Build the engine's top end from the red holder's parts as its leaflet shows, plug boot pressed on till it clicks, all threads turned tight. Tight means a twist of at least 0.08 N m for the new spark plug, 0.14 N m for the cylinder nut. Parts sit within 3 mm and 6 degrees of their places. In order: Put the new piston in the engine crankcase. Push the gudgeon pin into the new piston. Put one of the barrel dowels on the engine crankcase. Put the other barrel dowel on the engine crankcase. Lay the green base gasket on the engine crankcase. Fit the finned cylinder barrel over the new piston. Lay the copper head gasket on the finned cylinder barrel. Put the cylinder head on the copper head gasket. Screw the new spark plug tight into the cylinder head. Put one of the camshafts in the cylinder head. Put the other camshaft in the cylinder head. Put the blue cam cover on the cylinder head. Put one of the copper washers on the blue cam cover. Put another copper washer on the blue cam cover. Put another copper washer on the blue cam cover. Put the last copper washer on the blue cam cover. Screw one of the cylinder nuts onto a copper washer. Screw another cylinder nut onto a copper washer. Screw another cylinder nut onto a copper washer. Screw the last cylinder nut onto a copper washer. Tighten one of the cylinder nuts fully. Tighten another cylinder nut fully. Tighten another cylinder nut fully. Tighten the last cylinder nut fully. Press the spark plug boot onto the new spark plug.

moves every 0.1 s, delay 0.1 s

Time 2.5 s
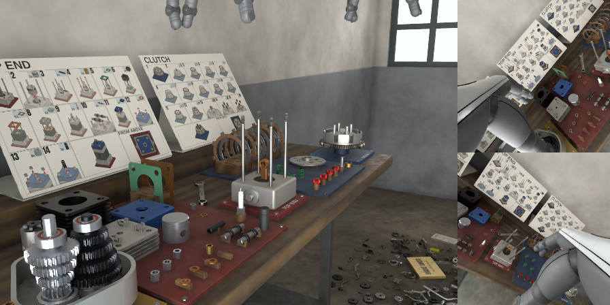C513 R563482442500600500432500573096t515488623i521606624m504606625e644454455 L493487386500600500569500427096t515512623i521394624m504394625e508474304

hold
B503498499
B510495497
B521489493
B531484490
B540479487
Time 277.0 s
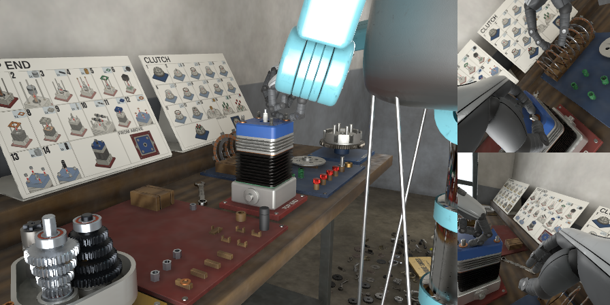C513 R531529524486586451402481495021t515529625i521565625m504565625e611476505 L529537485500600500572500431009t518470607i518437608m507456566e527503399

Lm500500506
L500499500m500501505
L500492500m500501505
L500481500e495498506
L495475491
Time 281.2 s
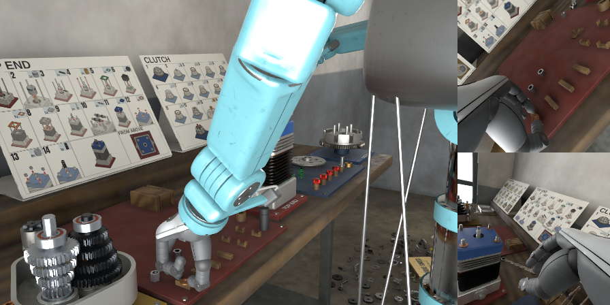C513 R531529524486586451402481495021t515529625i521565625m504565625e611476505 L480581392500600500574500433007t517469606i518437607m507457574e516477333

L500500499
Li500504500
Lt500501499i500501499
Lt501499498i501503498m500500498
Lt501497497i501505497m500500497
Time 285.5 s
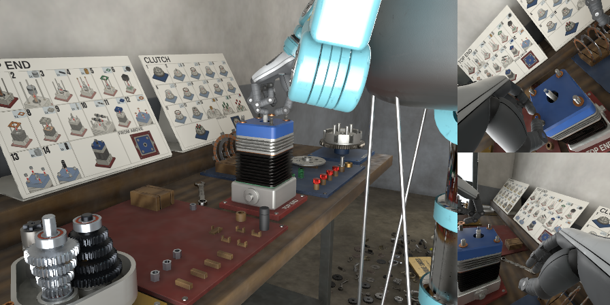C513 R531529524486586451402481495021t515529625i521565625m504565625e611476505 L519532471500600500592500460003t518466606i519441607m507456563e530505391

hold
L499502499
L499503498
L500504498
L500504499
L500505500
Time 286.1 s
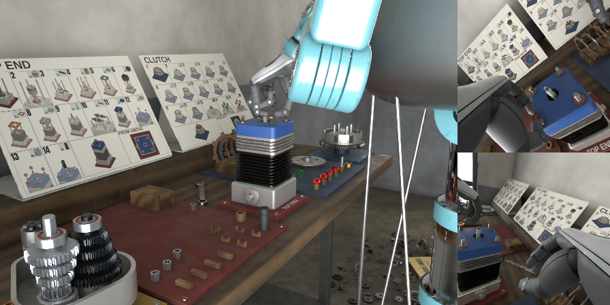C513 R531529524486586451402481495021t515529625i521565625m504565625e611476505 L519533470500600500592500460003t518466606i519441607m507456563e530505390

L500505500
L500504500
L500504500
L500505500
L500505500
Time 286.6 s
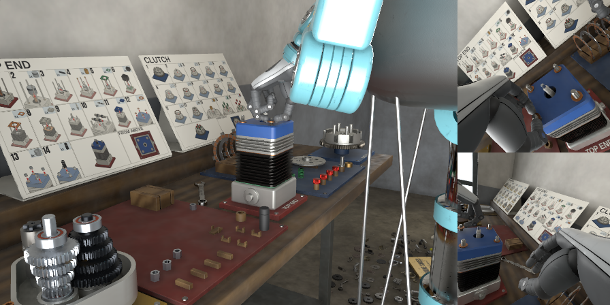C513 R531529524486586451402481495021t515529625i521565625m504565625e611476505 L519536470500600500592500460003t518466606i519441607m507456563e530505390

hold
hold
hold
Lt500497498i500503499
Lt501500500i500501500
Lt500501500i500499500
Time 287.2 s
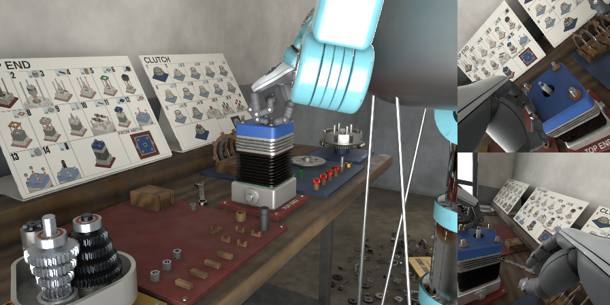C513 R531529524486586451402481495021t515529625i521565625m504565625e611476505 L519537470500600500591500460003t518466606i518441607m507456563e530505389

Lt500502500i500498500
Lt500503501i500497500
Lt500502500i500497500m500501504
Li499498500m500500506
Lt499501500i499498500m500500506
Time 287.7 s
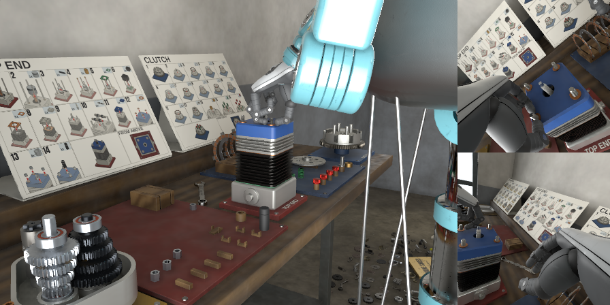C513 R531529524486586451402481495021t515529625i521565625m504565625e611476505 L519537470500600500592500460007t518469606i519438607m507456565e530505389

Lm500500506
Lm500500505
L500493500m500500504
L500481500
L500480500
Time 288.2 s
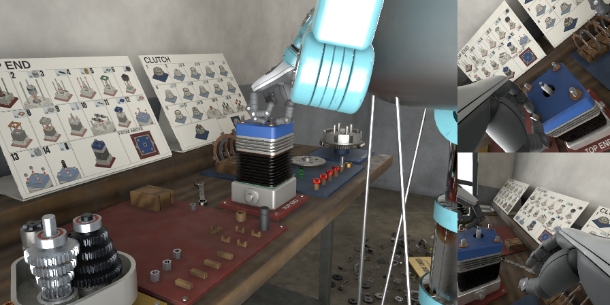C513 R531529524486586451402481495021t515529625i521565625m504565625e611476505 L519535470500600500592500460009t517470607i518436608m507456573e530505390

L500489500
hold
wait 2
Lt500500501i499499502
Lt501507509i498491511
Lt501522517i497475517
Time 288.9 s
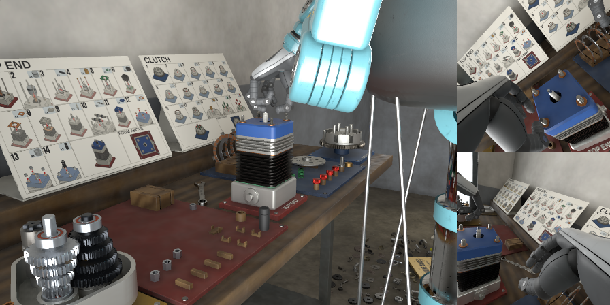C513 R531529524486586451402481495021t515529625i521565625m504565625e611476505 L519530470500600500592500460010t517470607i517435609m507456574e530505391

Lt501534516i498466514
Lt499533508i500472506
Lt498521501i501482499
Lt497511498
hold
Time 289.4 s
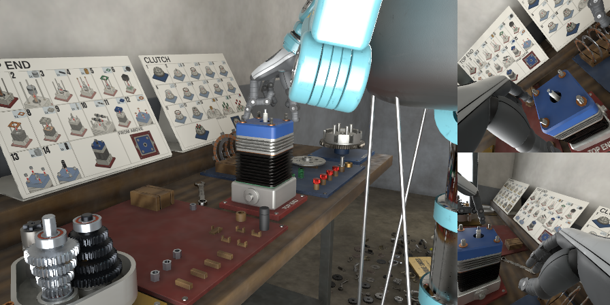C513 R531529524486586451402481495021t515529625i521565625m504565625e611476505 L519530470500600500592500460068t517509624i515397624m507456574e530505391

hold
hold
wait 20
L493506492500498500500t500495501i500511502
L485513482t500490501i500516502e491499478
L479519473500497500500t500487501i500516501e487497468
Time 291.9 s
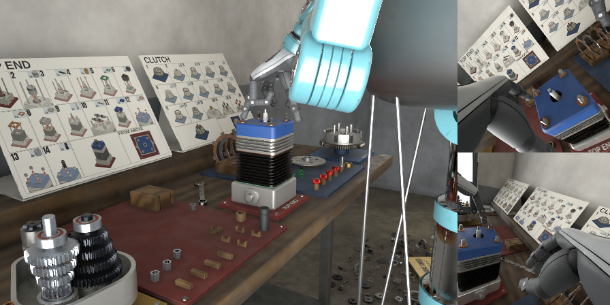C513 R531529524486586451402481495021t515529625i521565625m504565625e611476505 L517532468500600500592500461067t516510624i515400625m507456574e528505387

L475523467500496500500t500487500i500512500
L472525465500496500500t500488500i500511500
L471525464500496500500t500487500i500512500
L470526463500496500500t500487500i500512500
L470526462500496500500t500488500i500512500e489486464
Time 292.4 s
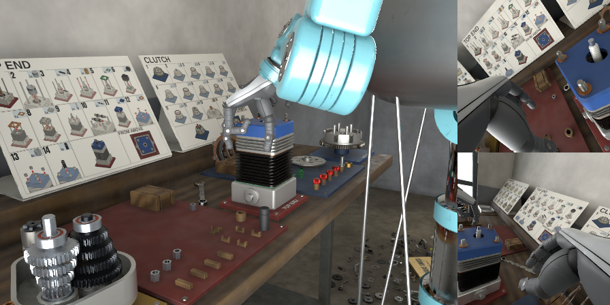C513 R531529524486586451402481495021t515529625i521565625m504565625e610476505 L503545450501600500595499467037t516490624i515421625m507456574e523500366

L470526462500496500500t500490500i500512500e489485467
L471526462500496501500t500491500i500505500e491485470
L471526463500495501500t500491500i500505500e492485474
L471526463500495500500t500500499i500503500
L472525465500496500500t500497499i501509498m500500499
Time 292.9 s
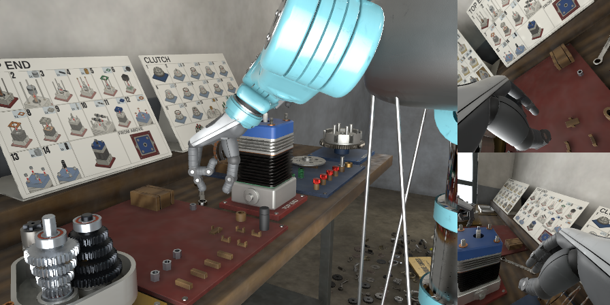C513 R531529524486586451402482495021t515529625i521565625m504565625e610476505 L487559429500600500597500475016t516475624i515433626m507456574e518492351

L475522468500497500500t500497500i500501500m500500501
L480518474500497500500t500497501
L485513481t499497501
L491507490500499501500t500499500i500502500
Lt500498500i499500500
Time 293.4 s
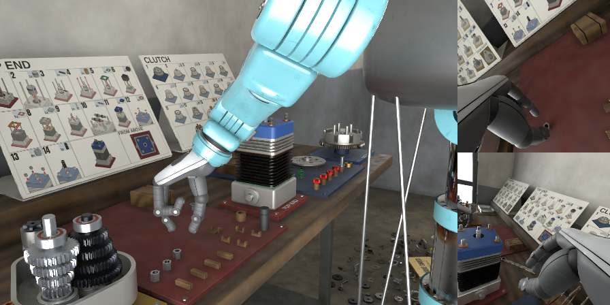C513 R531529524486586451402481495021t515529625i521565625m504565625e610476505 L476569415501600500598499480012t515473625i516435626m507456575e517489346

Lt500499500
hold
L500502500i500499500
L500511499500503500500
L500521499500506500500
L500523500500505500500
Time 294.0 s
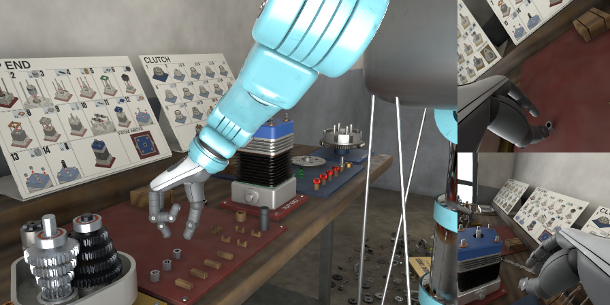C513 R531529524486586451402481495021t515529625i521565625m504565625e610476505 L475572415500600500597500478011t515471625i515435625m507456575e517490347

L500519501
L500511500
L500504500
hold
hold
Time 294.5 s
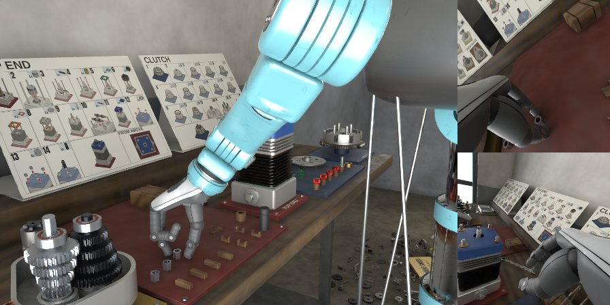C513 R531529524486586451402481495021t515529625i521565625m504565625e610476505 L475578415500600500597500474011t515472625i515435625m507456575e518491349

Lt500494500i500505500
hold
Li500506500
Lt501492499i501506500
Lt501492499i501506500
Lt501492499i501506500
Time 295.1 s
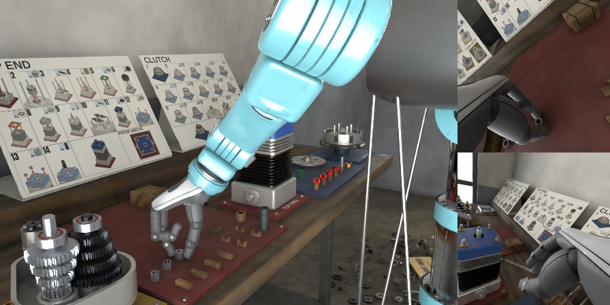C513 R531529524486586451402481495021t515529625i521565625m504565625e610476504 L475578415500600500597500474004t515468625i516443626m507456575e518491349

Lt500496499i500503499
Lt501490497i501507497m500500498
Lt501485495i502512495m500500497
Lt501484495i502513495
Li502513495m500500497
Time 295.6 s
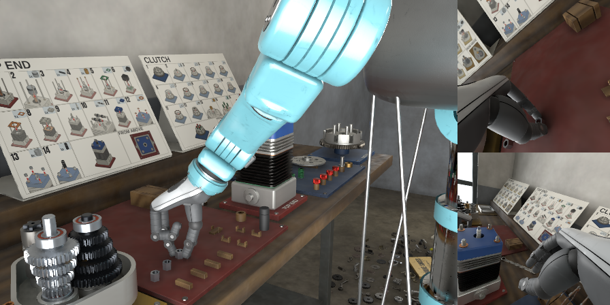C513 R531529524486586451402481495021t515529625i521565625m504565625e610476504 L476578415500600500597500474002t515467625i516444625m507456572e518491349

Lt502485495m500500497
Lm500500497
Lm500500497
hold
L501496500m500500497e495497498
L502484502e493493494
L507472510500499500500m500500497
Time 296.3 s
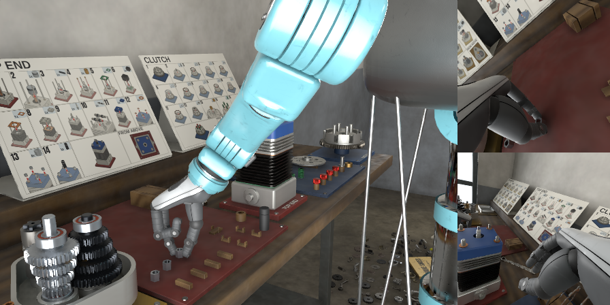C513 R531529524486586451402482495021t515529625i521565625m504565625e610476505 L476576415500600500597500474002t515467624i516444625m507456566e517490348

L516466520500497500500
L522464527500497500500m500500497
L525464532500497500500
L526465533499497500500e507514520
L526465534500496500500e507516526
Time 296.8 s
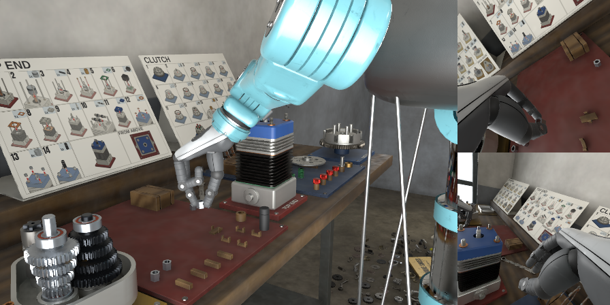C513 R531529524486586451402481495021t515529625i521565625m504565625e610476505 L487557430500600500598500480002t515467624i516444625m507456563e520494353

L526465534500496499500e509517530
L527465533500497499500e510517534
L527466533500497500500e511516539
L526466533500497500500e511514543
L527466534499496500500e512511548
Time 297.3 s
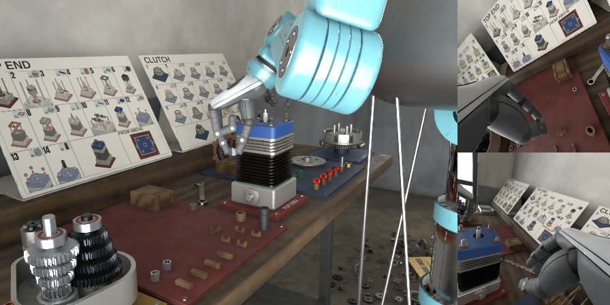C513 R531529524486586451402481495021t515529625i521565625m504565625e611476505 L501538448500600500599500486002t515467624i516444625m507456563e525503372

L528468535499496500500e518509551
L528475536500497500500e526507550
L529485536500497500500e527503546
L526494532500497500500
L520501526500498500500
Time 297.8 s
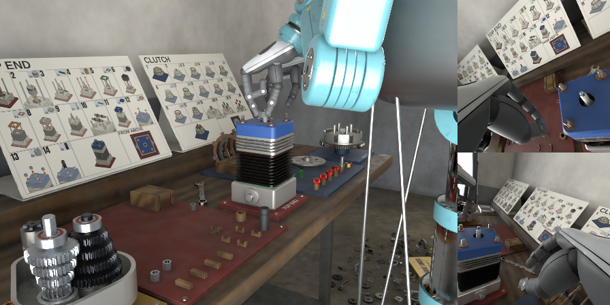C513 R531529524486586451402481495021t515529625i521565625m504565625e611476505 L516526466500600500600500493002t515467624i516444625m507456563e537505397

L513504517
L506502507
hold
hold
hold
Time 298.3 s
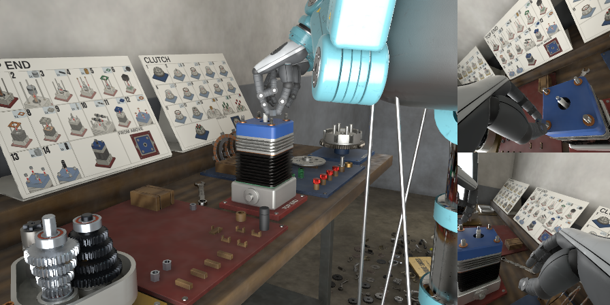C513 R531529524486586451402481495021t515529625i521565625m504565625e611476505 L520527471500600500600500493002t515467624i516444625m507456563e539504401

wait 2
L499502500501499500500
L498503500
L498504500
L499504500
L500504500
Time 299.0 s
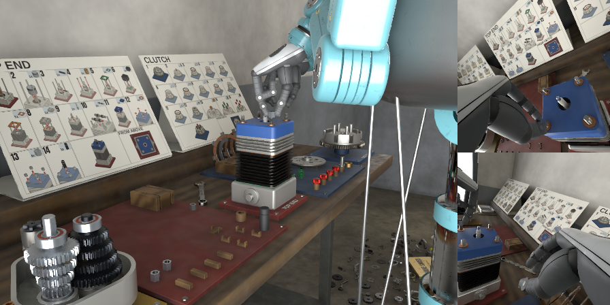C513 R531529524486586451402481495021t515529625i521565625m504565625e611476505 L519529471500600501600500494002t515467624i516444625m507456563e539505400

L500504500
L500504500
L500504500
L500503500
hold
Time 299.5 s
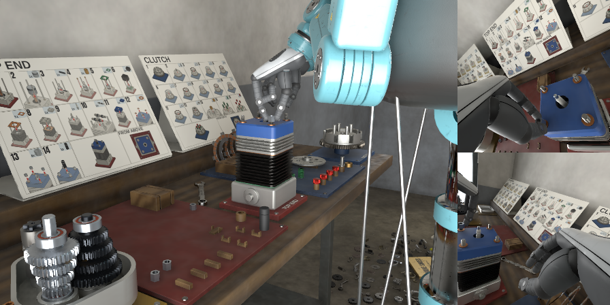C513 R531529524486586451402481495021t515529625i521565625m504565625e611476505 L519531471500600501600500494002t515467624i516444625m507456563e539505399

hold
L502500500500504500500t503483494i503515494m500499500
L503500500499509500500
L503501500499517500500i503516494
L502501500500526499500t502484495e478500480
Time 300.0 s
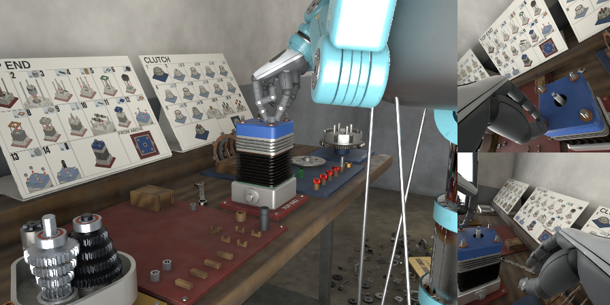C513 R531529524486586451402482495021t515529625i521565625m504565625e610476505 L520531471499600500598500481001t515465624i517443626m507455563e537505397

L501500500500539499500
L501501500500549499500
L501501500500552500500e449486466
L501500499500553500500
L501501499500554499500
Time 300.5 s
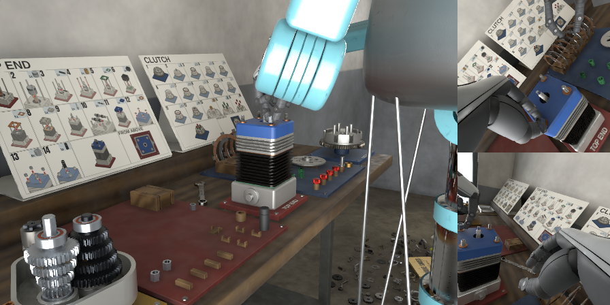C513 R531529524486586451402481495021t515529625i521565625m504565625e611476505 L520531471499600500549500413001t515465624i517442626m507455563e513499381

L501501499500553498500
L501501499500553499500
L500501499500553499500
L500501499499553499500
L499501499499553499500t504486495i502518493
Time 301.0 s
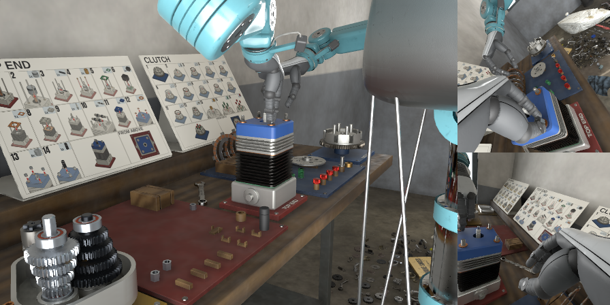C513 R531529524486586451402482495021t515529625i521565625m504565625e611476505 L520531471499600500454500411001t514465624i517442626m507455563e489482381

L499501500499553499500e489487533
L499501500500554500500
L499501500500554500500
L499501500500554500500
L499500500500554500500
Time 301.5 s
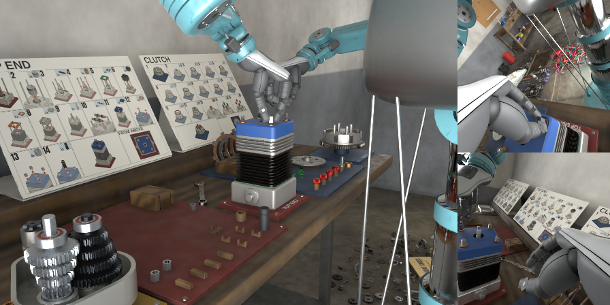C513 R531529524486586451402481495021t515529625i521565625m504565625e611476504 L520531471500600500400500490001t516465624i516443626m507455563e487477402

L499500500500553500500
L499501500500553501500
L500501501500554501500
L500500501500554501500e511477541
L500500501500549501500e505468536
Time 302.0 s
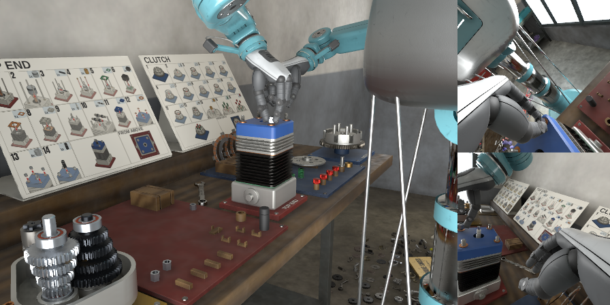C513 R531529524486586451402481495021t515529625i521565625m504565625e611476505 L520531471501600500438500579002t517465624i516443626m507455563e494469426

L499500501500530500500
L499500501500511500500
Lt500486496
hold
L500500500500500500500
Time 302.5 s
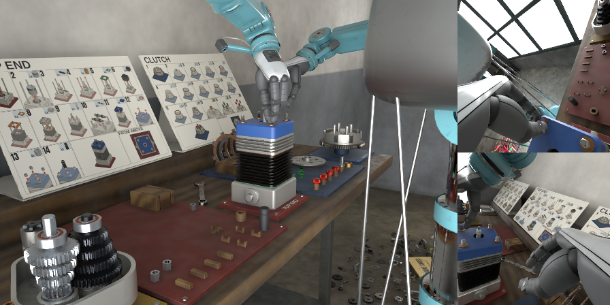C513 R531529524486586451402481495021t515529625i521565625m504565625e611476505 L520531471500600499462501593001t516465624i516443626m507455563e495464432

hold
Lt501485495i503519493
hold
L500500500500500500500
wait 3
Lt501486495i503517493
L500501501501498500500t500493498i501508497
L499501501501494500500t501500500i500499500
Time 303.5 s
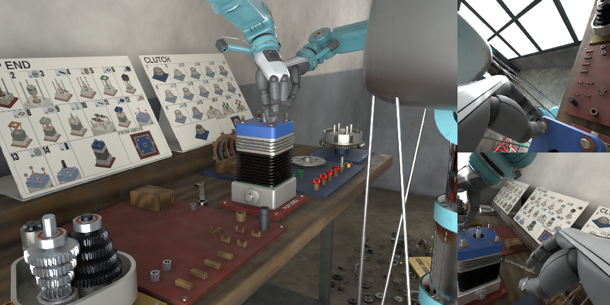C513 R531529524486586451402481495021t515529625i521565625m504565625e611476505 L520531471500600499462501593002t515466625i516443626m507455563e495464432

L499501501501488500500t500501500
L500501501501480500500t500502500i500499500
L500501500500466500500t500503500i500499500
L500500500500453500500t500504500i499498500
L499500500500446500500t500507500i499492499m500500503e479507462
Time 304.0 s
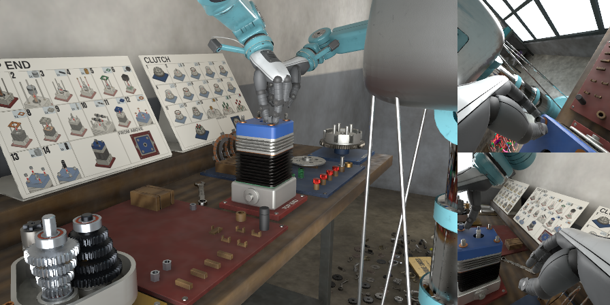C513 R531529524486586451402481495021t515529625i521565625m504565625e611476505 L520531471500600500428500569006t515468625i516439627m507455563e490467423

L499500500500445500500t500504500i499492498m500501506
L500500499501446499500i500495499m500503506
L501500499501446499500i500499500m499501506
L500500499500445500500i500502501m499499504e487500452
L500500499500445500500i500502500m499499504
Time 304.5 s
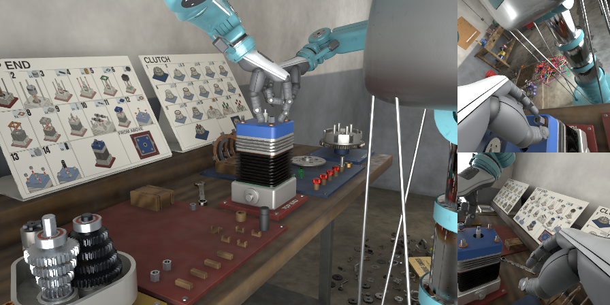C513 R531529524486586451402481495021t515529625i521565625m504565625e611476505 L519531471500600500403499475013t515473625i515432625m506457570e481470398

L502500499501446499500e500508457
L503499500501447499500m500500502e516527460
L502500500500447500500e526535467
L500501500500447500500m500500501
L500500500500446500500
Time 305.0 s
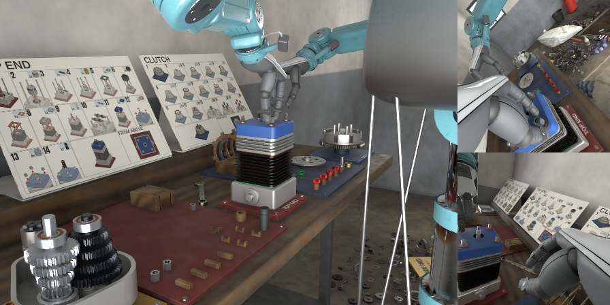C513 R531529524486586451402481495021t515529625i521565625m504565625e610476505 L520531470500600499468499405013t515473625i515434625m506456574e489481380

L500500501500445501500
L500500501500445501500
L501500500500445501500
L501500500499444501500
L501501500499444501500
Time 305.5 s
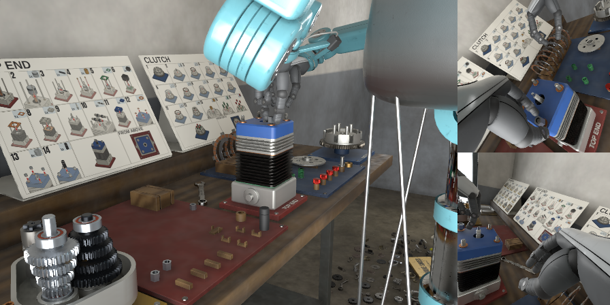C513 R531529524486586451402481495021t515529625i521565625m504565625e610476505 L520531471501600500563500423013t515473625i515434625m506456574e514500385

L501501500499445501500
L502501500499448501500e544508541
L503500500499466500500
L502499500499487500500
L501500500
